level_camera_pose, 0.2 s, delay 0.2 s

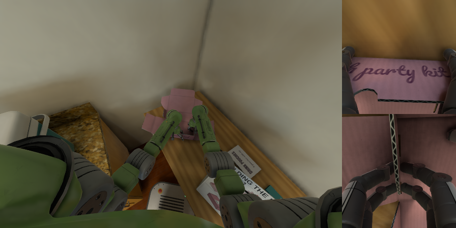R 177 790 438, 2 100 9, -99 0 16, 1, tips 18 -8 147, 18 9 144, -18 9 144, -18 -9 144. L 18 802 384, 0 100 -1, -99 0 12, 126, tips 19 74 146, 18 -74 147, -18 -74 146, -18 73 147. Base. Camera 817, 0 80 60, 100 0 0
R544698360502600509401500516001t500500500i500500500m500500500r500500500 L505701346500600499401500512126t500500500i500500500m500500500r500500500 B500500500

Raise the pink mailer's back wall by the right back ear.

R546696361501600509401500516016t500489500i500510501m500511501r500489501 L504703345499600495401499512126i500501500m500515504r500483506
